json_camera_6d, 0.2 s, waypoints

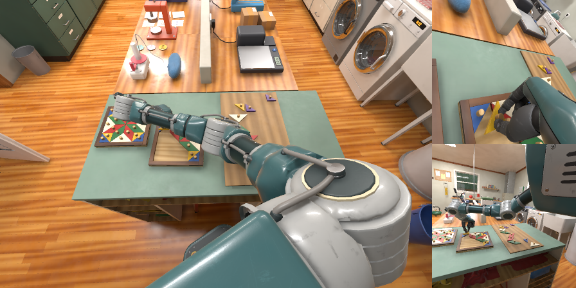R -224 -89 773, 1 50 86, 68 -63 36, 1, tips 15 34 125, 16 57 126, 6 43 69, -10 41 61, -21 40 56. Base. Head -32 60. Camera 694, 0 -49 -87
{"arm": {"position": [-0.224, -0.089, 0.773], "rotation": [-0.730, -0.589, 0.348, 0.684, -0.633, 0.362], "gripper": 0.001, "thumb": [0.015, 0.034, 0.125], "index": [0.016, 0.057, 0.126], "middle": [0.006, 0.043, 0.069], "ring": [-0.010, 0.041, 0.061], "little": [-0.021, 0.040, 0.056]}, "base": [0.000, 0.000, 0.000], "head": [-0.551, 1.052]}

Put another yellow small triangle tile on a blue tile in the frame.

{"arm": {"position": [-0.228, -0.082, 0.789], "rotation": [-0.716, -0.604, 0.350, 0.698, -0.624, 0.350], "gripper": 0.000, "thumb": [0.016, 0.040, 0.123], "index": [0.017, 0.051, 0.124], "middle": [0.006, 0.043, 0.069], "ring": [-0.010, 0.041, 0.062], "little": [-0.021, 0.040, 0.056]}, "base": [0.000, 0.000, 0.000], "head": [-0.551, 1.052]}
